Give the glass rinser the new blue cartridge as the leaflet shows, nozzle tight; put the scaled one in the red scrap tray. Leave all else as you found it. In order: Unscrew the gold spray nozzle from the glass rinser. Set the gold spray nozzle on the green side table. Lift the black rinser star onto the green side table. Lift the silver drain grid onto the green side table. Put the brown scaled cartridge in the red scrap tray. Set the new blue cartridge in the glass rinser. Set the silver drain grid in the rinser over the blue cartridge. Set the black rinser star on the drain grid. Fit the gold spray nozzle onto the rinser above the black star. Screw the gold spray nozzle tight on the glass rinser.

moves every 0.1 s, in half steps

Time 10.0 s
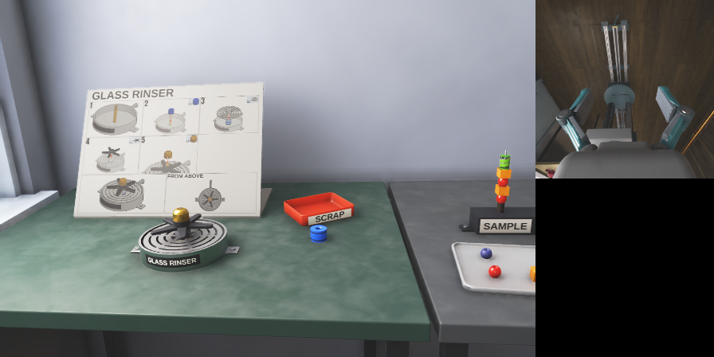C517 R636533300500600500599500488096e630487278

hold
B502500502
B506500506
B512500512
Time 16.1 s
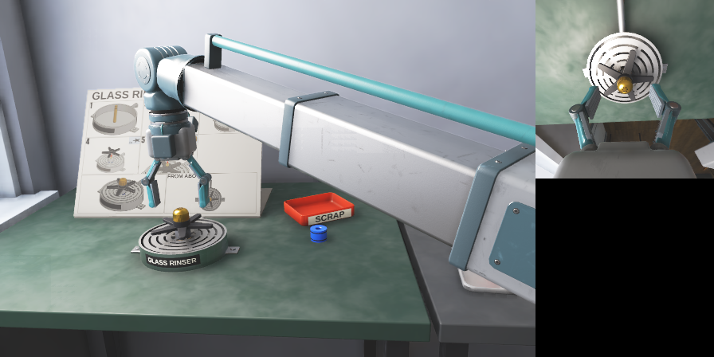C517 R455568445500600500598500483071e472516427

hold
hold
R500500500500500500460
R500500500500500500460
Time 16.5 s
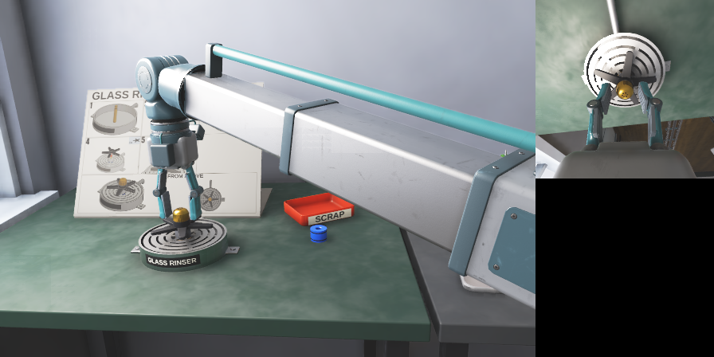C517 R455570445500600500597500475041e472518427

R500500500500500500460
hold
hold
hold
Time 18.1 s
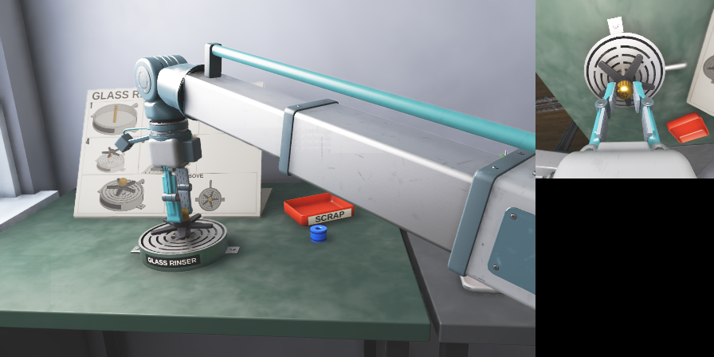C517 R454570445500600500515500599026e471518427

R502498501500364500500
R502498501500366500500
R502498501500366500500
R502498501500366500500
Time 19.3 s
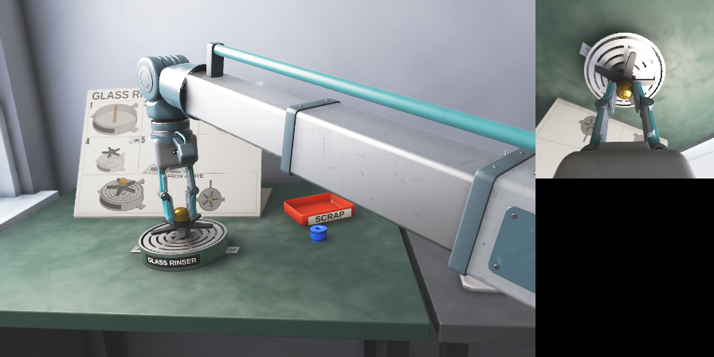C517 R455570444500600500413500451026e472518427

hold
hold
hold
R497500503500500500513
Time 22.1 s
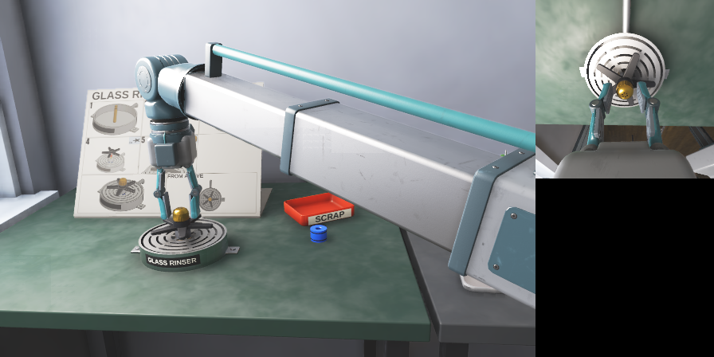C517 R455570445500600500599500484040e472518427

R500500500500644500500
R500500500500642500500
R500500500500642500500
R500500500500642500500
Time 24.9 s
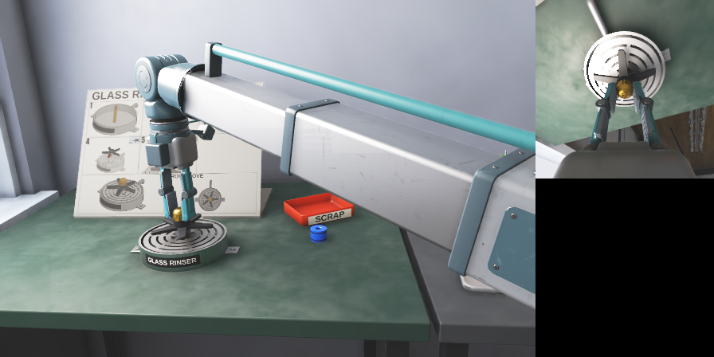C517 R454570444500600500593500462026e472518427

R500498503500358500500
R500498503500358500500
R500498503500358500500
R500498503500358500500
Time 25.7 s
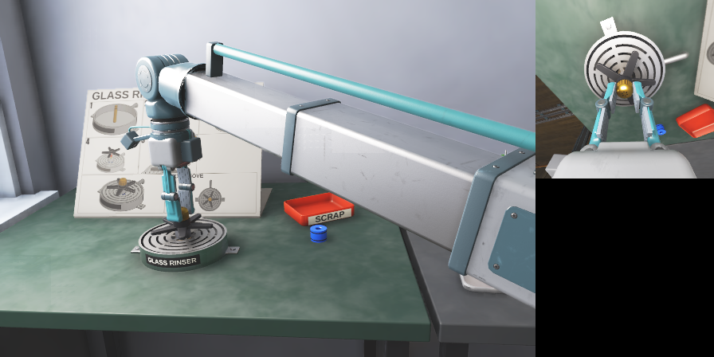C517 R455570444500600500529500596026e472518427

R499498502500356500500
R499498502500358500500
R497498500500358500500
R497498500500358500500
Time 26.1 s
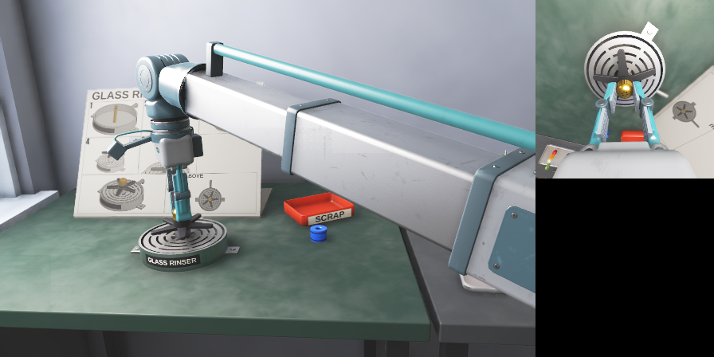C517 R455570445500600500448500585026e472518427

R497498500500358500500
R497498500500356500500
R498498499500356500500
R498498499500356500500
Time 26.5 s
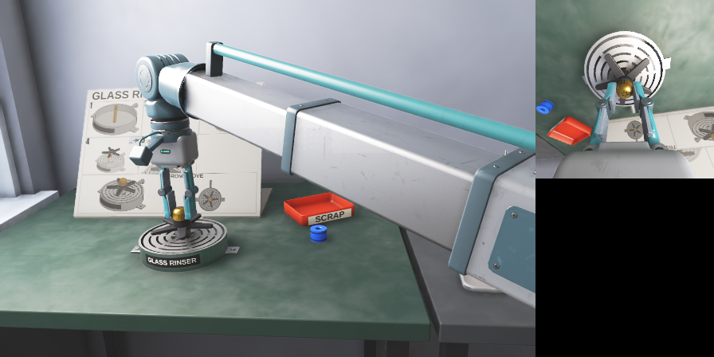C517 R455570445500600500402500518026e472518427

R498498499500358500500
R498498499500366500500
R500500500500404500500
R500500500500448500500
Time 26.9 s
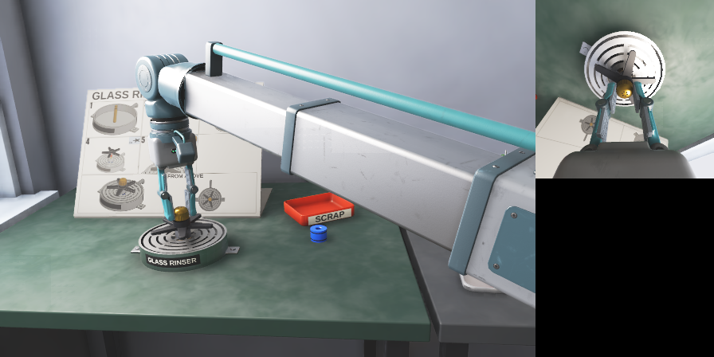C517 R454570445500600500413500451026e472518427

hold
hold
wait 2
R500500500500500500513
hold
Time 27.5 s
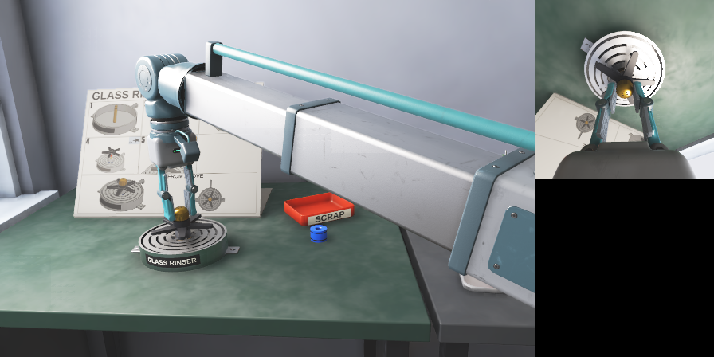C517 R454570445500600500415500447026e472518427

hold
hold
hold
hold
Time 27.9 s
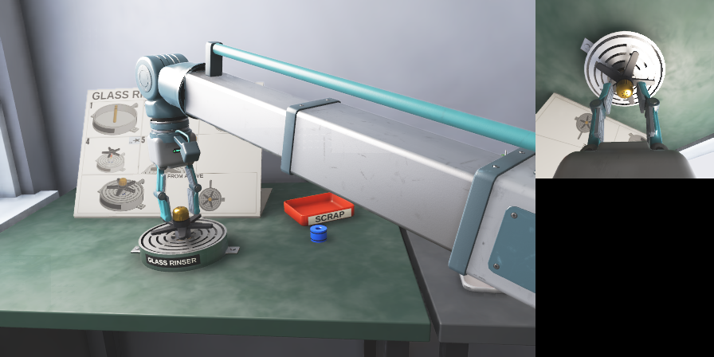C517 R454570445500600500415500447039e472518427

R500500500500526500500
R500500500500570500500
R500500500500610500500
R500500500500632500500
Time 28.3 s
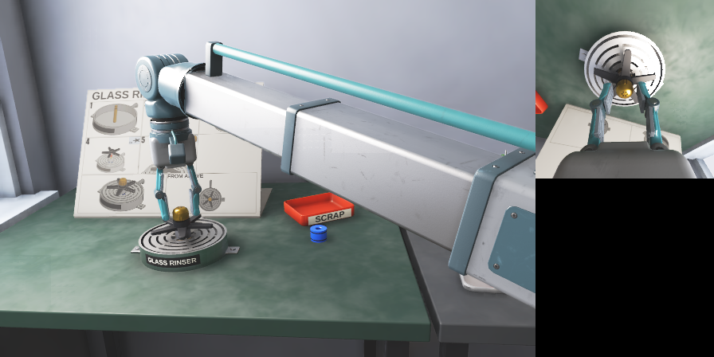C517 R454570445500600500403500476039e472518427

R500500500500640500500
R500500500500642500500
R500500500500642500500
R500500500500642500500
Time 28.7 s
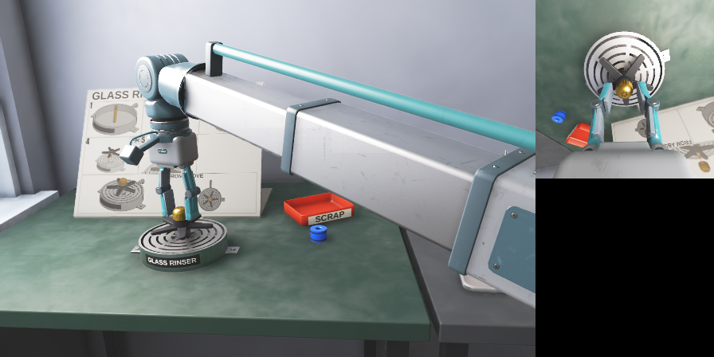C517 R455570445500600500417500555039e472518427

R500500500500644500500
R500500500500644500500
R500500500500642500500
R500500500500642500500
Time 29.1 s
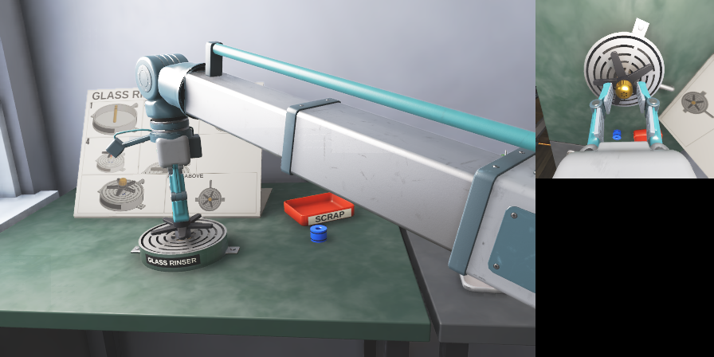C517 R455570445500600500485500599039e472518427

R500500500500642500500
R500500500500642500500
R500500500500642500500
R500500500500642500500
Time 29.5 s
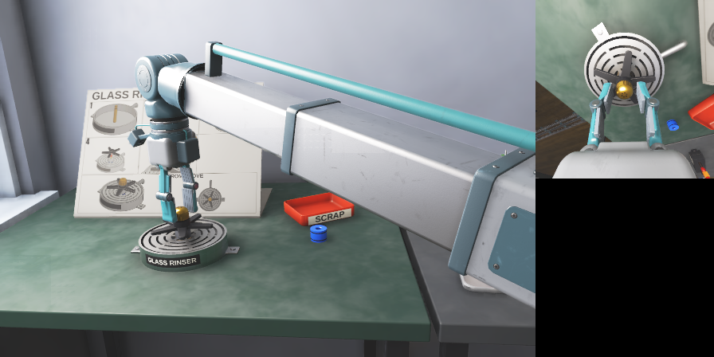C517 R455570445500600500563500577039e472518427

R500500500500644500500
R500500500500644500500
R500500500500644500500
R500500500500642500500
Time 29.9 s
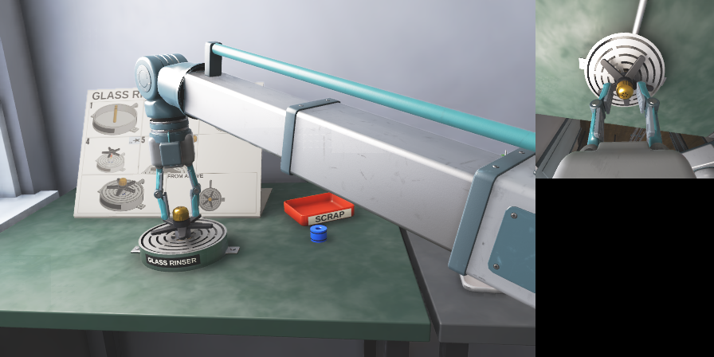C517 R455570445500600500600500504039e471518427

R500500500500642500500
R500500500500642500500
R500500500500642500500
R500500500500642500500
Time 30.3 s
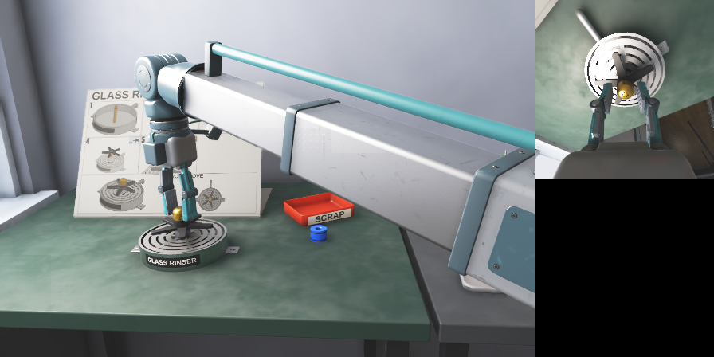C517 R455570445500600500570500429039e471518427

R500500500502642501500
R500500500502642501500
R501500498500642500500
R500500500500644500500
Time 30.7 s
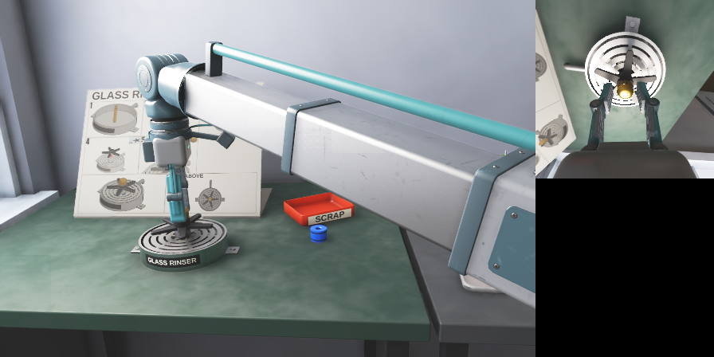C517 R455570445500600500495500400039e472518427

R500500500500618500500
R500500500500574500500
hold
hold
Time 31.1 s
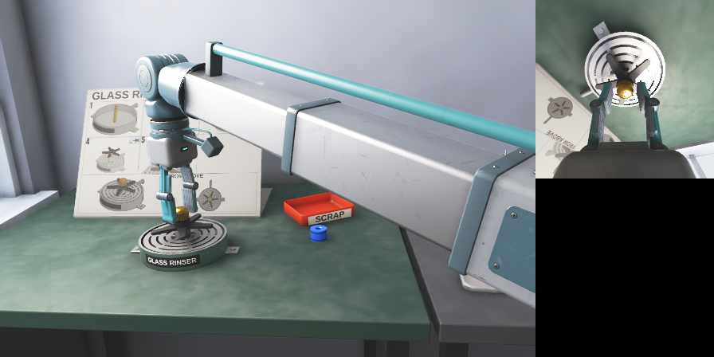C517 R455570445500600500445500416039e472518427

R500500500500502500461
hold
hold
hold
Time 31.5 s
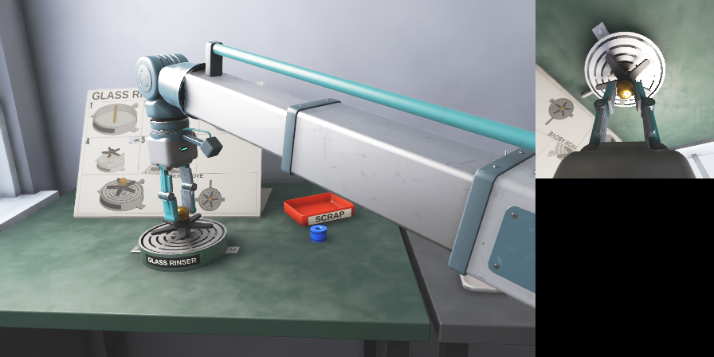C517 R455570445500600500444500417027e472518427

hold
hold
R500500500500474500500
R500500500500430500500
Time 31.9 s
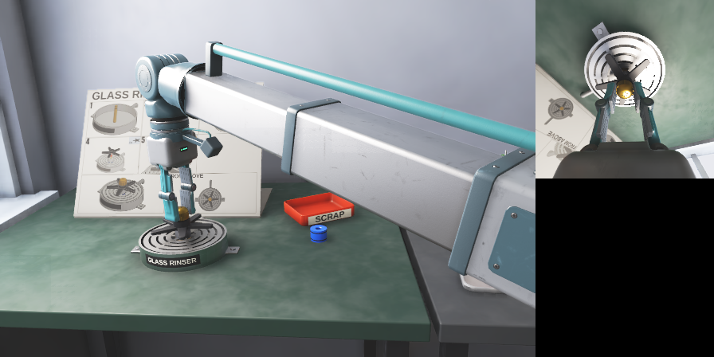C517 R455570445500600500447500415027e472518427

R500500500500390500500
R500500500500366500500
R500500500500360500500
R500498500500358500500
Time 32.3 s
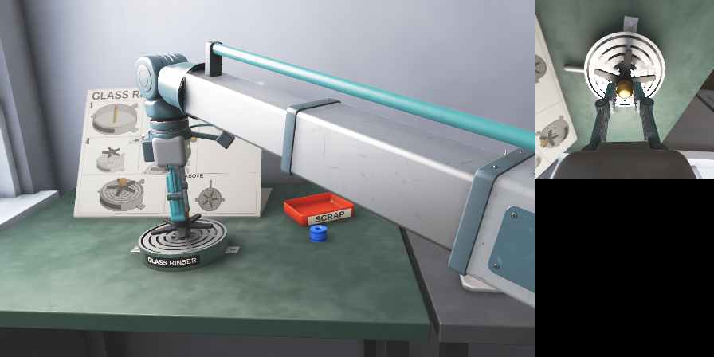C517 R455570445500600500514500401027e472518427

R500498500500358500500
R500498500500358500500
R500498500500358500500
R499498502500356500500
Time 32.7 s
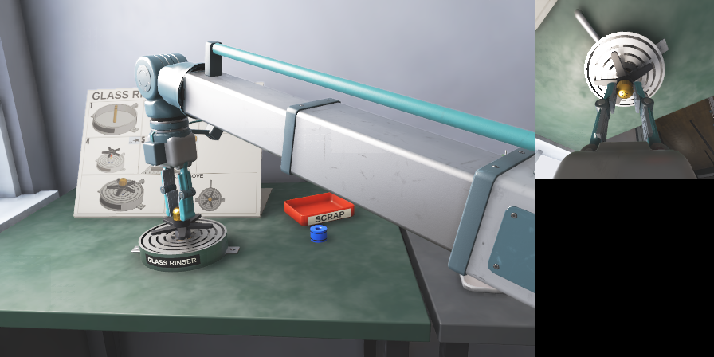C517 R455570444500600500582500443027e472518427

R499498502500356500500
R499498502500356500500
R499498502500358500500
R499498502500358500500
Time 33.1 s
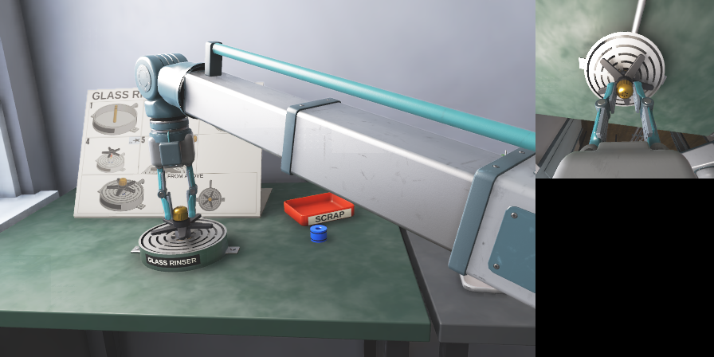C517 R455570444500600500597500524027e472518427

R499498502500358500500
R499498502500358500500
R499498502500358500500
R499498502500358500500
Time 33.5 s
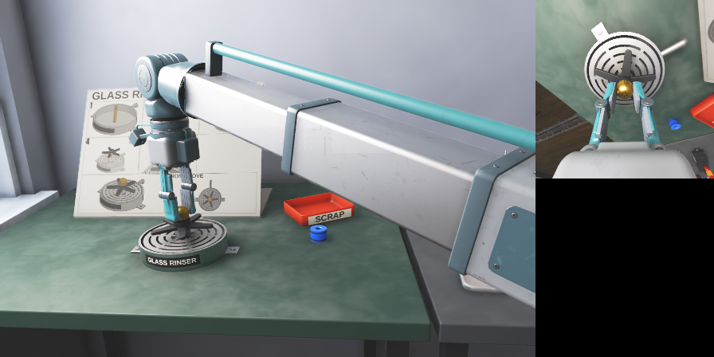C517 R455570444500600500548500588027e472518427

R499498502500356500500
R499498502500356500500
R499498502500356500500
R499498502500358500500
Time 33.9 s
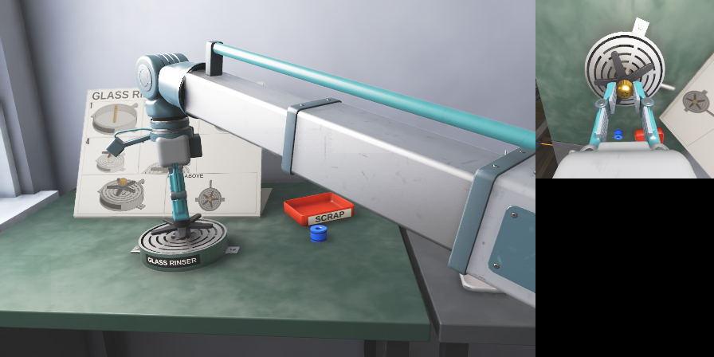C517 R455570445500600500467500594027e472518427

R499498502500358500500
R499498502500358500500
R500498500500358500500
R500498500500358500500
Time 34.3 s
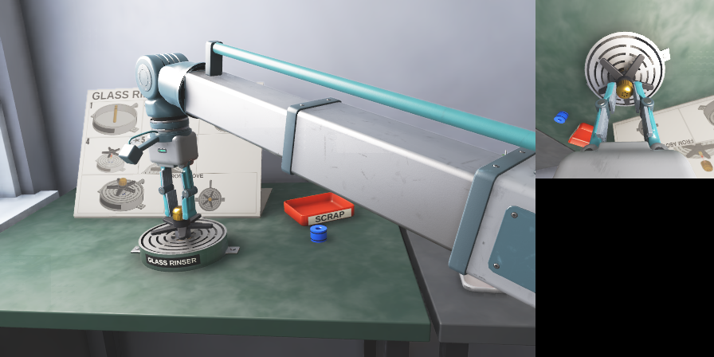C517 R455570445500600500408500539027e472518427

R500498500500358500500
R500498500500356500500
R500498500500382500500
R500498500500426500500
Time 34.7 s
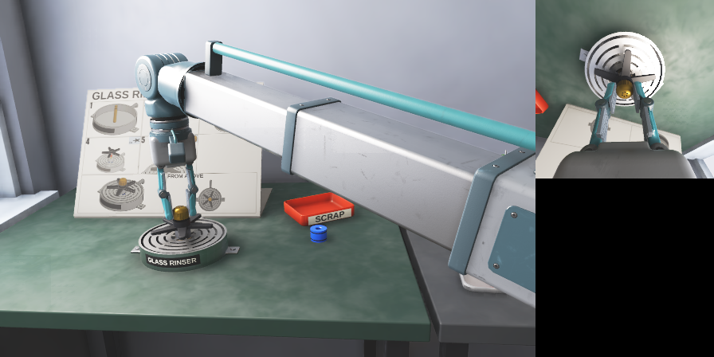C517 R455569445500600500408500460027e472518427

hold
hold
hold
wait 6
R500498500500500500513
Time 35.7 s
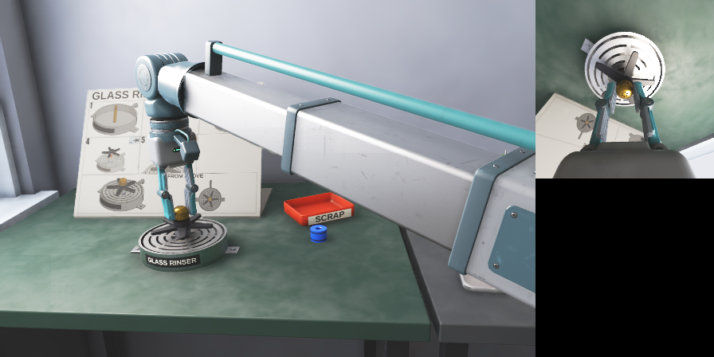C517 R455569445500600500415500448027e472518427

hold
hold
hold
hold
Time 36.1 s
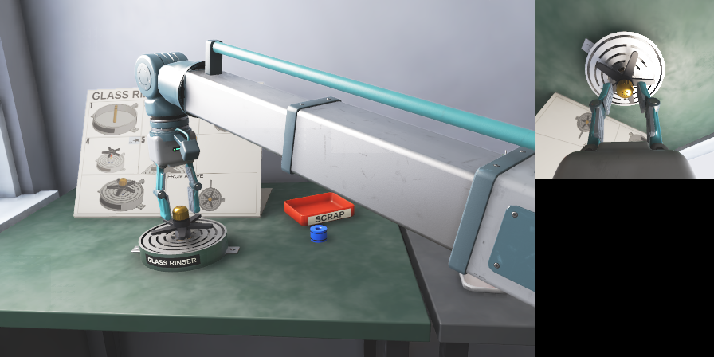C517 R455569445500600500415500448040e472517427

hold
R500500500500524500500
R500500500500568500500
R500500500500610500500
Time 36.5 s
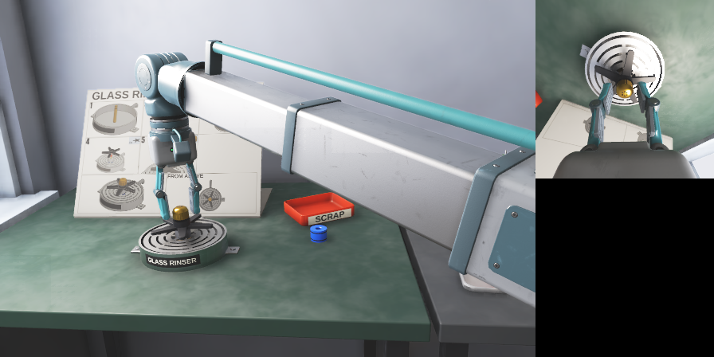C517 R455569445500600500406500467040e472517427

R500500500500634500500
R500500500500640500500
R500500500500642500500
R500500500500642500500
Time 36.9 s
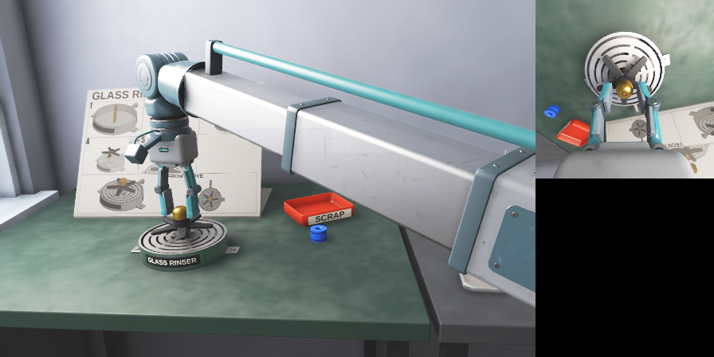C517 R455569445500600500411500546040e472517427

R500500500500644500500
R500500500500644500500
R500500500500642500500
R500500500500642500500
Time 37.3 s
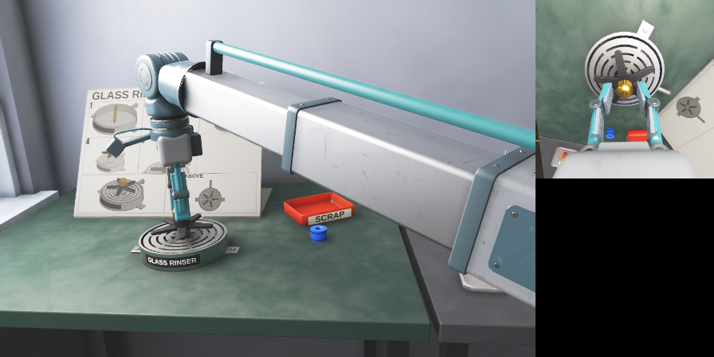C517 R455569445500600500475500597040e472517427

R500500500500642500500
R500500500500642500500
R500500500500642500500
R500500500500642500500
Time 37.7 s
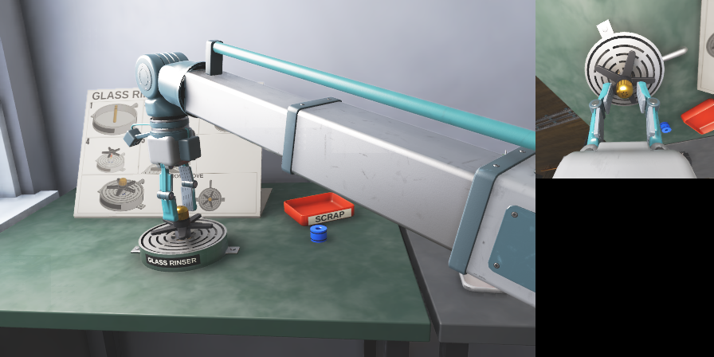C517 R455569445500600500555500584040e472517427

R500500500500644500500
R500500500500644500500
R500500500500642500500
R500500500500642500500
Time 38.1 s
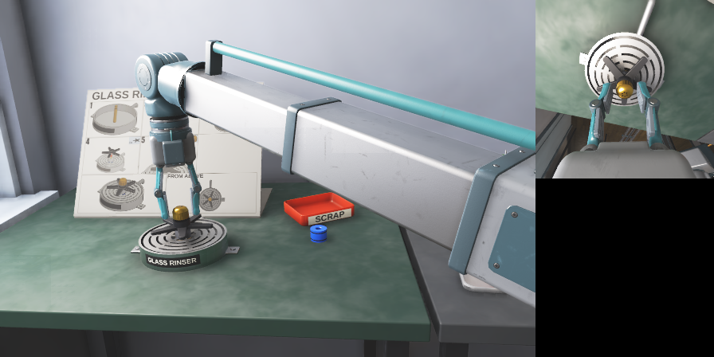C517 R455569445500600500599500515040e472517427

R500500500500642500500
R500500500500642500500
R500500500500642500500
R500500500500642500500
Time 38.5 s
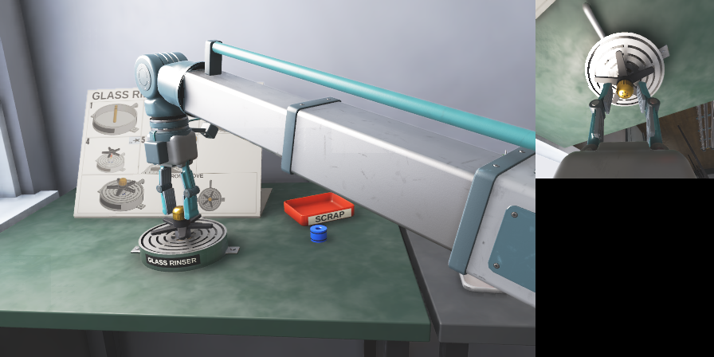C517 R455569445500600500578500437040e472517427

R500500500500644500500
R500500500500644500500
R500500500500642500500
R500500500500642500500
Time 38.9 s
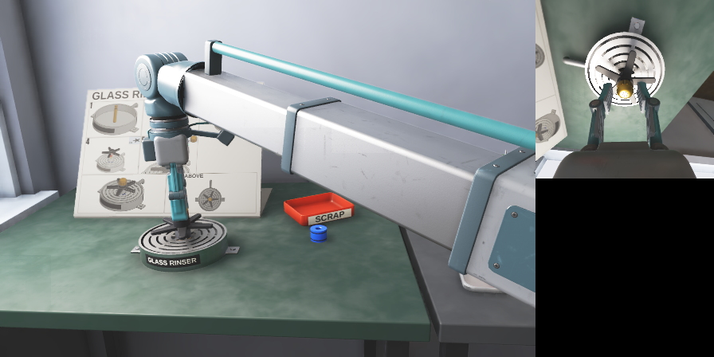C517 R455569445500600500505500400040e472517427

R500500500500642500500
R500500500502618501500
R500500500502574501500
hold
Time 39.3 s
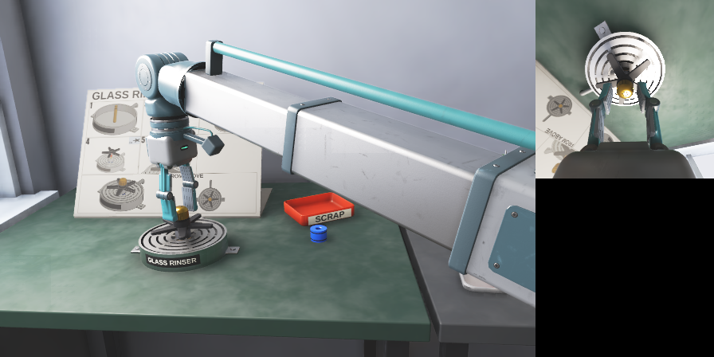C517 R455569445500600500446500416040e472517427

hold
R500500500500500500460
hold
hold
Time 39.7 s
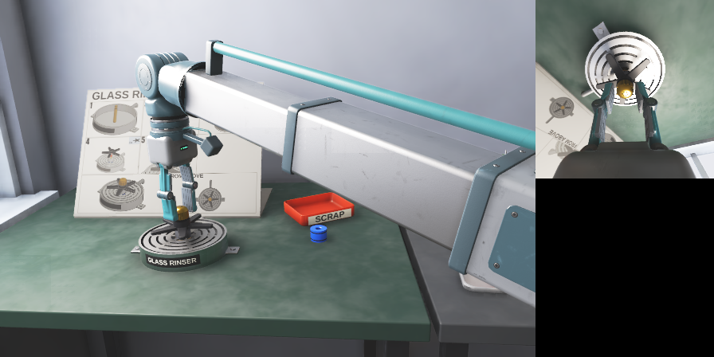C517 R455569445500600500445500417029e472517427

hold
R500500500
hold
R500500500500476500500
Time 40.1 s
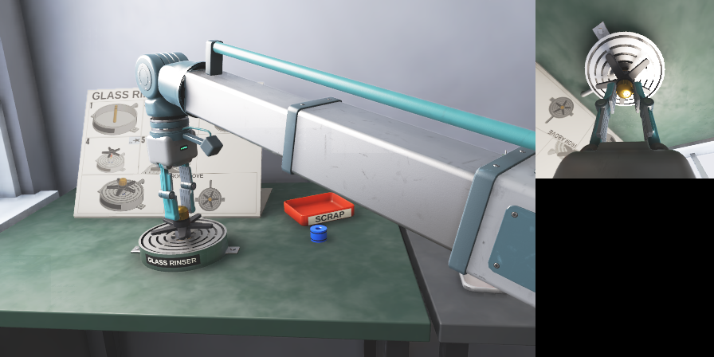C517 R455569445500600500445500416027e472517427

R500500500500432500500
R500500500500390500500
R500500500500366500500
R500500500500360500500
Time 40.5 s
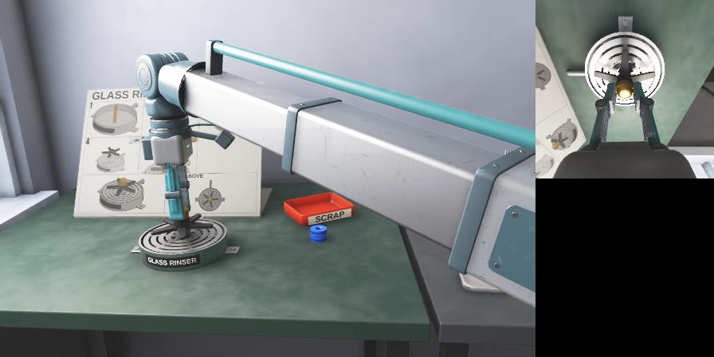C517 R455569445500600500504500400027e472517427

R500498500500358500500
R500498500500358500500
R500498500500358500500
R500498500500358500500
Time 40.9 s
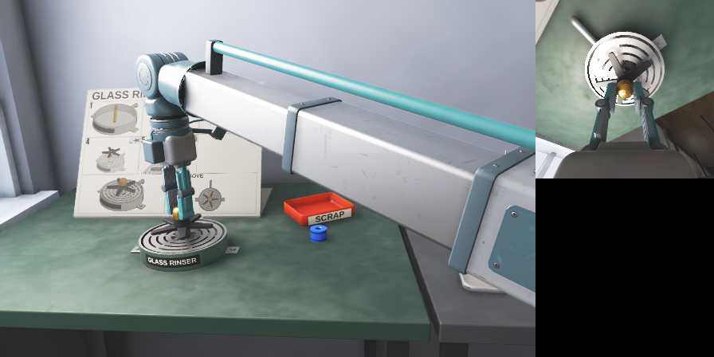C517 R455569444500600500576500435027e472517427

R500498500500358500500
R500498500500356500500
R500498500500356500500
R500498500500358500500
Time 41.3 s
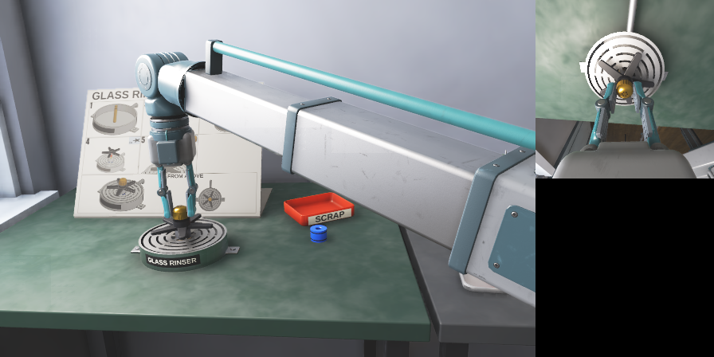C517 R455569444500600500599500513027e472517427

R500498500500358500500
R500498500500358500500
R500498500500356500500
R500498500500356500500
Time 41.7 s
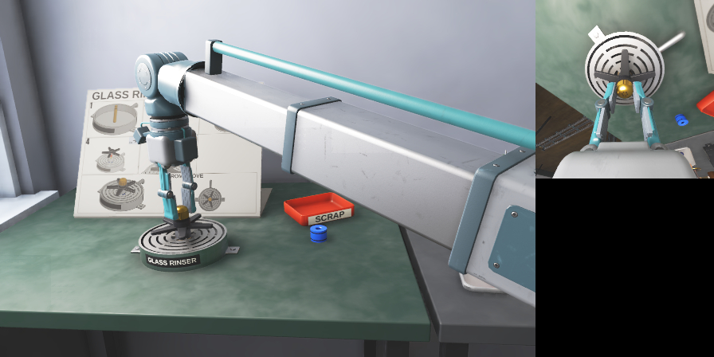C517 R455569444500600500557500582027e472517427

R500498500500358500500
R500498500500358500500
R500498500500358500500
R500498500500358500500
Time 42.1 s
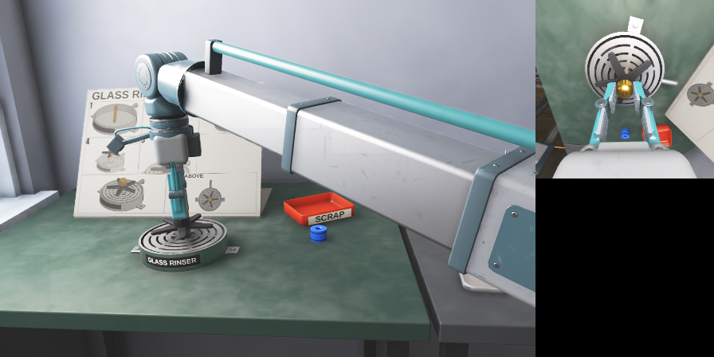C517 R455569445500600500477500597027e472517427

R500498500500358500500
R500498500500356500500
R500498500500356500500
R500498500500356500500
